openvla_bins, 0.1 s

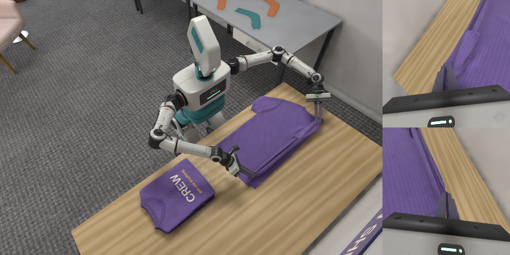R 329 252 1311, 79 46 40, 8 57 -82, 4. L 769 -38 1474, 5 100 7, -88 1 47, 7. Base. Camera 2097, -8 -57 -82

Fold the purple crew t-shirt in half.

128 128 128 122 121 120 3 128 128 129 130 137 134 13 128 128 128
